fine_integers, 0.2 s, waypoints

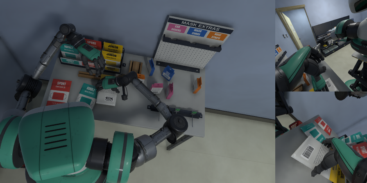R 445 -85 860, 7 3 -100, -9 100 3, 96, tips 15 -13 123, 21 108 123, 4 108 125, -13 107 121, -28 101 104. L 406 -26 1126, -50 -26 -83, 22 88 -41, 21, tips 15 -29 124, 21 -65 125, 4 -65 125, -13 -66 122, -27 -67 110. Base. Camera -65 -170 2043, 41 -7 -91, 12 -98 13
44468,-8454,85960,-1310,30636,489,9600,1529,-1305,12270,2095,10817,12264,385,10755,12472,-1254,10690,12133,-2792,10108,10406,40645,-2610,112601,-4461,-25848,4883,2094,1526,-2876,12412,2128,-6463,12542,382,-6477,12510,-1296,-6564,12169,-2726,-6738,10959,0,0,0

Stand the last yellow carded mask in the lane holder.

44156,-8332,87896,-2711,29754,1406,9086,1485,604,12729,2083,9820,12561,454,10059,12570,-1240,10405,12209,-2799,10131,10443,40645,-2628,112568,-4458,-25848,4879,2063,1509,-2938,12415,2126,-6468,12541,384,-6482,12507,-1295,-6569,12167,-2726,-6749,10959,1,19,-2
